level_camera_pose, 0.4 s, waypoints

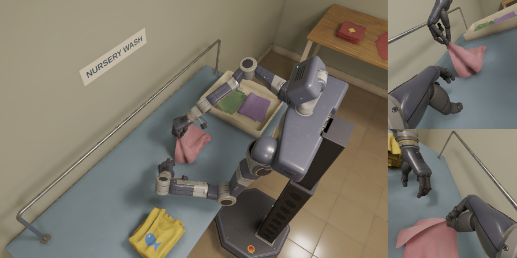R -49 1236 908, -12 99 -3, -95 -12 -29, 0, tips 14 38 126, 23 48 125, 6 52 126, -10 43 56, -22 42 51. L -80 1324 737, 15 95 27, 12 25 -96, 62, tips 15 -8 124, 24 -85 126, 6 -85 125, -10 -40 66, -21 -39 59. Base. Camera 2218, 2 79 61, 100 -3 0
R488809477488599497405488471000t500500500i500500500m500500500r500500500l500500500 L480831434515595527512525404062t500500500i500500500m500500500r500500500l500500500 B500500500

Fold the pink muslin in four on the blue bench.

R484814476488599496408487463000t503521492i498493497m499492496 Ll499500500
